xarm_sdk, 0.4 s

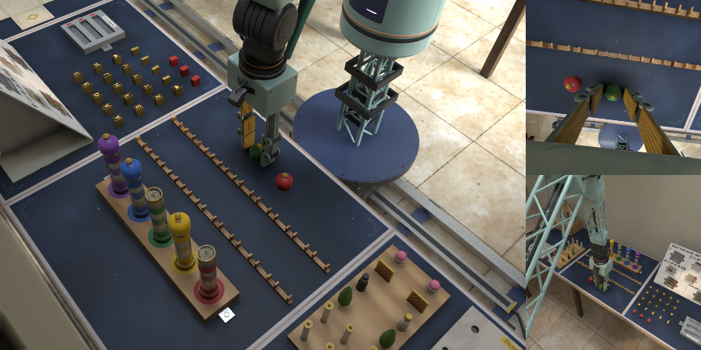R 689 175 29, 0 0 -100, -1 -100 0, 55. Base. Camera 1202 711 896, -43 -43 -79, -75 66 5
arm.set_servo_cartesian([689.1, 175.3, 29.2, -179.9, 0.0, -0.3])
arm.set_gripper_position(265)
base.move(0.0, 0.0, 0.0)

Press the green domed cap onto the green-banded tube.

arm.set_servo_cartesian([688.3, 175.8, 30.0, -179.9, 0.0, -0.3])
arm.set_gripper_position(132)
base.move(0.1, 0.0, 0.0)
